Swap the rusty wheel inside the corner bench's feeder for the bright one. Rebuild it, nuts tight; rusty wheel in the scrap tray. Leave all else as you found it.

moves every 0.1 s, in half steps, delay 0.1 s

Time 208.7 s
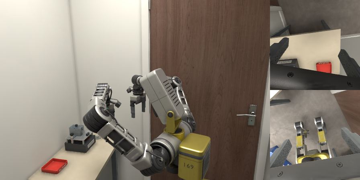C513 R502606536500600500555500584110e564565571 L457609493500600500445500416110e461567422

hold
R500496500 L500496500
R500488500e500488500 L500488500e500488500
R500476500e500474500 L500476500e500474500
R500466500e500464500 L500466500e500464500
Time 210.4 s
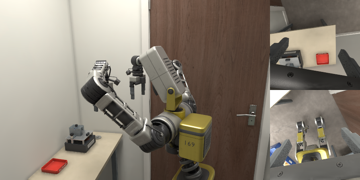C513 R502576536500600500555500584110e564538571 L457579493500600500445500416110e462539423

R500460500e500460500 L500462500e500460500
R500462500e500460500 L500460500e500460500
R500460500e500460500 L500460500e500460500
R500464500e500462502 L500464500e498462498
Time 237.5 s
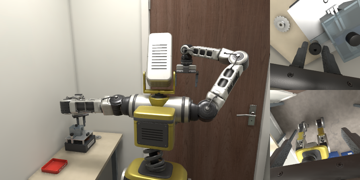C513 R575563537500600500596500471110e626522487 L397645584500600500406500467032e402582512

L500500500500522500500
hold
L500500500500500500468
hold
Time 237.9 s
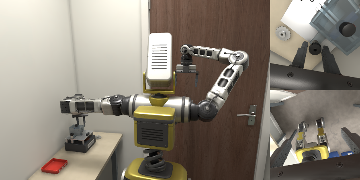C513 R575563537500600500596500471110e626522487 L397645584500600500403500477032e402582512

hold
hold
L500500500
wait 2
L500500500500452500500e502508498
L500500500500406500500
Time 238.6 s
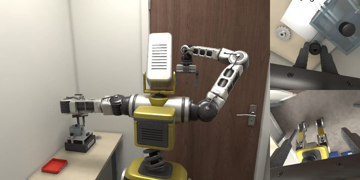C513 R575563537500600500596500471110e626522487 L397645584500600500407500463025e402582512

L500500500500392500500
L500500500500390500500
L500500500500388500500
L500500500500390500500e500502502
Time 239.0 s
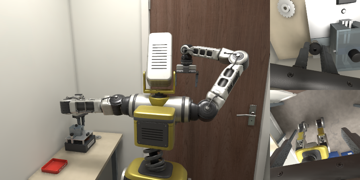C513 R575563537500600500596500471110e626522487 L397645584500600500464500407025e402582512

L500500500500390500500
L500500500500388500500
L500500500500388500500e502506500
L500500500500390500500
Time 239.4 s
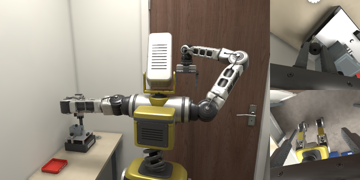C513 R575563537500600500596500471110e626522487 L397645584500600500546500411025e402583512

L500500498500390500500
L500500498500390500500
L500500498500390500500
L500500498500388500500e500504500
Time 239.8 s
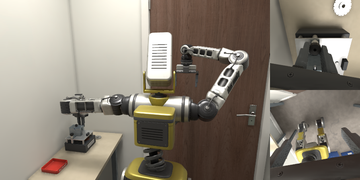C513 R575563537500600500596500471110e626522487 L397645584500600500596500474025e402582512

L500500498500388500500
L500500498500390500500
L500500498500390500500
L500500498500388500500e500502500
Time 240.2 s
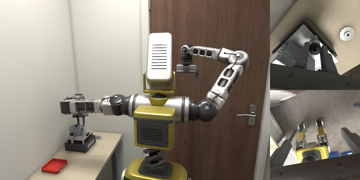C513 R575563537500600500596500471110e626522487 L396645584500600500589500545025e402582512

L502500498500388500500
L502500498500390500500
L502500498500390500500e502506498
L502500500500390500500
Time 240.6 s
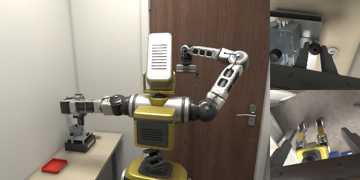C513 R575563537500600500596500471110e626522487 L396645584500600500516500599025e402583512

L502500500500390500500
L502500500500390500500
L500500500500388500500
L500500500500388500500e500504500
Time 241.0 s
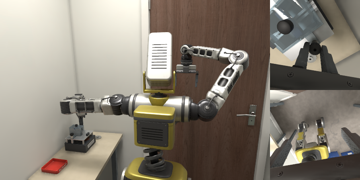C513 R575563537500600500596500471110e626522487 L396645584500600500437500578025e402582513

L500498500500390500500
L500498500500398500500
L500500500502436500500
L500500500500476500500
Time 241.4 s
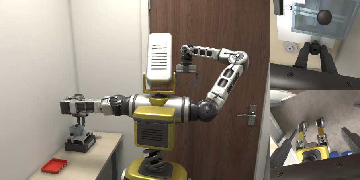C513 R575563537500600500596500471110e626522487 L396645584500600500403500523025e402583512

L500500500500496500500
hold
L500500500500500500510
L500500500500500500507
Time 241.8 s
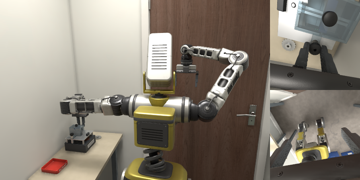C513 R575563537500600500596500471110e626522487 L396645584500600500402500519025e402583512

hold
hold
L500500500500508500500
L500500500500546500500
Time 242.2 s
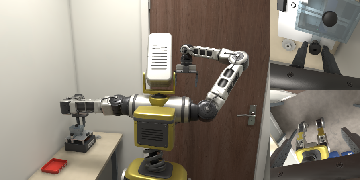C513 R575563537500600500596500471110e626522487 L396645584500600500402500519032e402582512

L500500500500588500500e502506498
L500500500500608500500
L500500500500610500500
L500500500500610500500
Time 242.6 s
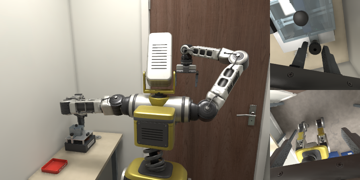C513 R575563537500600500596500471110e626522487 L396645584500600500442500581032e402583512

L502498500500610500500
L500500500500610500500e502508498
L500500500500612500500
L500500500500612500500
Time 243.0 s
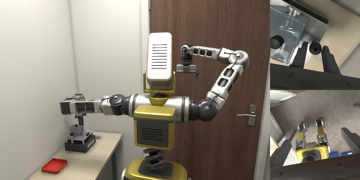C513 R575563537500600500596500471110e626522487 L397645584500600500521500598032e402583512

L500500500500610500500
L500500502502610500500
L500500500500610500500
L500500500500610500500e500502502
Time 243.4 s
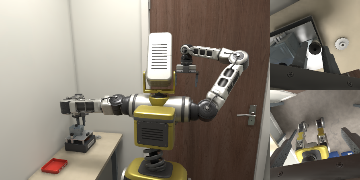C513 R575563537500600500596500471110e626522487 L397645584500600500587500550032e402582512

L500500500500610500500
L500500500500612500500
L500500500500612500500e502506500
L500500500500610500500
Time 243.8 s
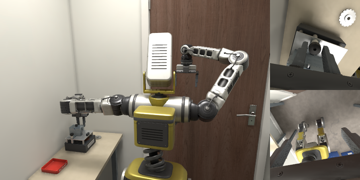C513 R575563537500600500596500471110e626522487 L397645584500600500595500469032e402583512

L500500500500610500500
L500502498500610500500
L500500500500610500500
L500500500500610500500
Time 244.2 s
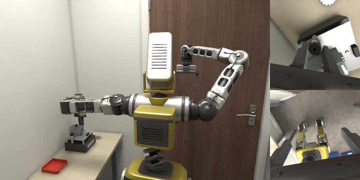C513 R575563537500600500596500471110e626522487 L396645584500600500541500409032e402582512

L500498502500612500500e500502502
L500500500500612500500
L500500500500610500500
L500500500500610500500
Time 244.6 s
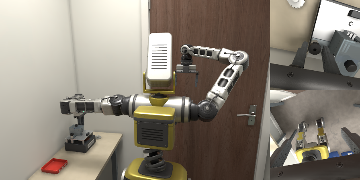C513 R575563537500600500596500471110e626522487 L397645584500600500469500405032e402582512

L500500500500610500500e500502504
L500500500500610500500
L500500500500604500500
L500500500500564500500
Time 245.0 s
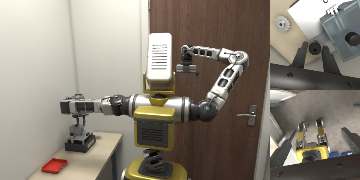C513 R575563537500600500596500471110e626522487 L397645584500600500406500467032e402582512

L500500500500522500500
hold
L500500500500500500468
hold
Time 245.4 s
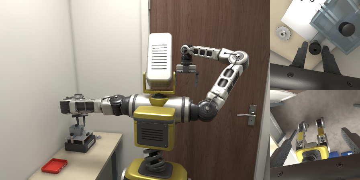C513 R575563537500600500596500471110e626522487 L397645584500600500403500477024e402582512

hold
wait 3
L500500500500454500500e502508500
L500500500500406500500
L500500500500390500500
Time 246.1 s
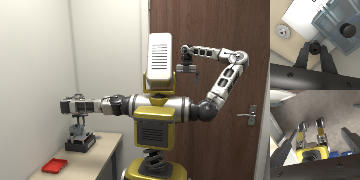C513 R575563537500600500596500471110e626522487 L397645584500600500411500454024e402583512

L500500500500390500500
L500500500500390500500
L500500500500390500500e500502502
L500500500500390500500
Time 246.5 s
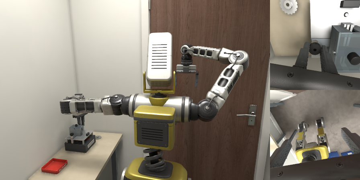C513 R575563537500600500596500471110e626522487 L397645584500600500474500403024e402582512

L500500500500388500500
L500500500500388500500e502506500
L500500498500390500500
L500500498500390500500
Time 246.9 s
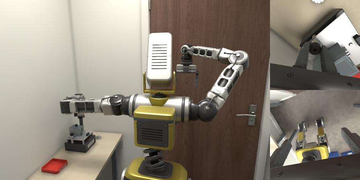C513 R575563537500600500596500471110e626522487 L397645584500600500554500416024e402583512

L500500498500390500500
L500500498500388498500
L500500498500388500500e500504500
L500500498500390500500
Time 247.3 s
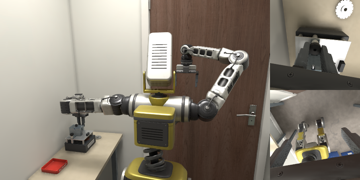C513 R575563537500600500596500471110e626522487 L397645584500600500597500474024e402582512

L500500498500390498500
L500500498500388500500
L502500498500388500500e500502500
L502500498500390500500
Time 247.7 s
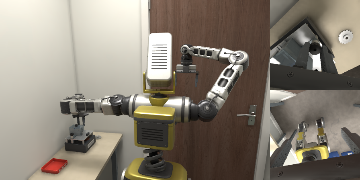C513 R575563537500600500596500471110e626522487 L396645584500600500578500563024e402582512

L502500498500390500500
L502500498500390500500e502506498
L502500500500390500500
L502500500500388500500
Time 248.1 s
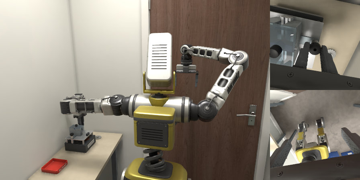C513 R575563537500600500596500471110e626522487 L396645584500600500516500599024e402583512

L502500500502388500500
L502500500502390500500
L502500500500390500500e500504500
L502500500500390500500
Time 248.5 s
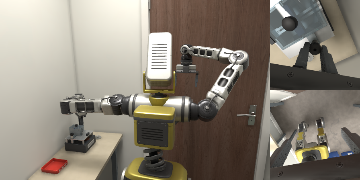C513 R575563537500600500596500471110e626522487 L396645584500600500430500571024e402583512

L500500500500396500500
L500500500500436500500
L500500500500478500500
hold
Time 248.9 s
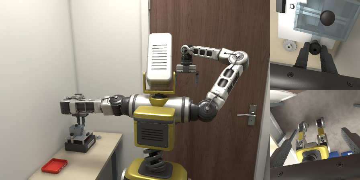C513 R575563537500600500596500471110e626522487 L396644584500600500402500520024e402583512

hold
L500500500500500500510
L500500500500500500508
hold
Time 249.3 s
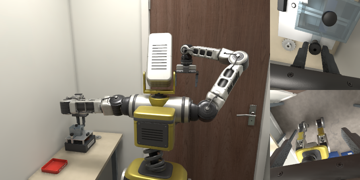C513 R575563537500600500596500471110e626522487 L396644584500600500402500519032e402583512

hold
L500500500500508500500
L500500500500544500500
L500500500500582500500e502506498
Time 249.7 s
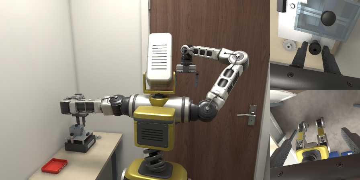C513 R575563537500600500596500471110e626522487 L396644584500600500403500525032e402583512

L500500500500602500500
L500500502502606500500
L500500500500604500500
L502500500500604500500
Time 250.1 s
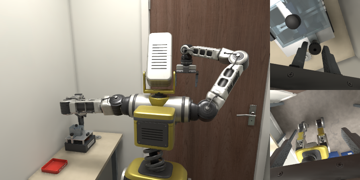C513 R575563537500600500596500471110e626522487 L396645584500600500447500585032e402583512

L500500500500606500500e500502502
L500500500500606500500
L500500500500604500500
L500500500500606500500
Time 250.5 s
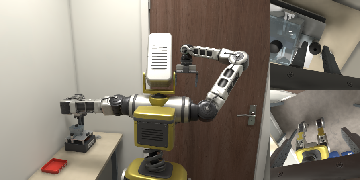C513 R575563537500600500596500471110e626522487 L397645584500600500523500597032e402583512

L500500500500606500500e502506498
L500500500500604500500
L500500500500604500500
L500502500500606500500
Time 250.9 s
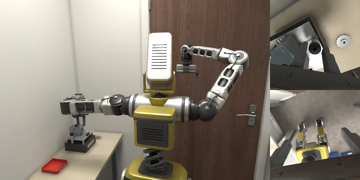C513 R575563537500600500596500471110e626522487 L396645584500600500590500543032e402583512

L500500500500606500500
L500500500500606500500e500502500
L500500500500606500500
L500500500500604500500
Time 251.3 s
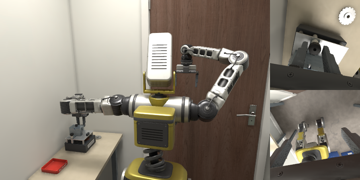C513 R575563537500600500596500471110e626522487 L397645584500600500597500474032e402582512

L500500500500604500500
L500500500500598500500e502506500
L500500500500562500500
hold
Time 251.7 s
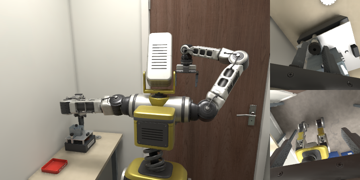C513 R575563537500600500596500471110e626522487 L397644584500600500553500415032e402583512

hold
L500500500500500500468
hold
hold
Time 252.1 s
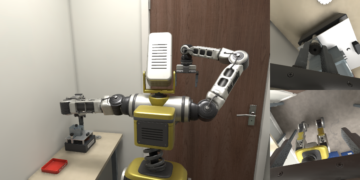C513 R575563537500600500596500471110e626522487 L397645584500600500551500414025e402583512

hold
L500500500500492498500
L500500500500456498500
L500500500500420500500
L500500500500402500500
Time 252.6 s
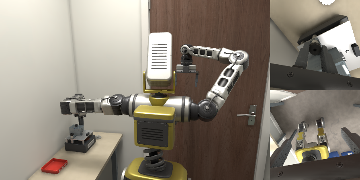C513 R575563537500600500596500471110e626522487 L397645584500600500563500422025e402583512

L500500500500398500500
L500500500500398500500e500502502
L500500498500398500500
L500500498500398500500
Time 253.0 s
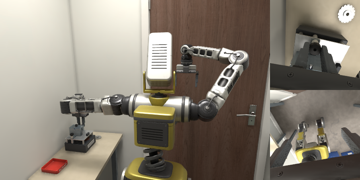C513 R575563537500600500596500471110e626522487 L396645584500600500600500496025e402582512

L500500500500398500500e502506500
L500500500500398500500
L500500500500398500500
L500500500500400500500
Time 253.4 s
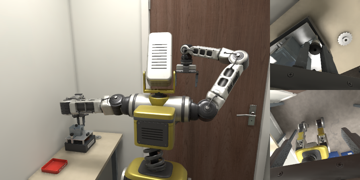C513 R575563537500600500596500471110e626522487 L396645584500600500575500567025e402583513

L500500500500406500500
L500500500500440500500
hold
hold
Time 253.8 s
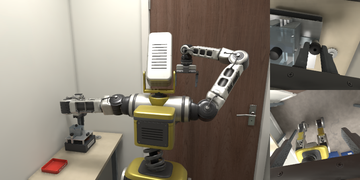C513 R575563537500600500596500471110e626522487 L396645584500600500529500596025e402582513

hold
L500496500
L500492500
hold
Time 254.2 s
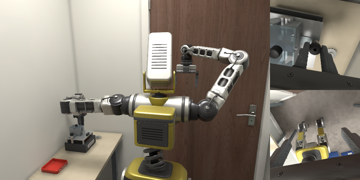C513 R575563537500600500596500471110e626522487 L396644584500600500529500596025e402582513

hold
hold
L500490500
L504482502500502500500
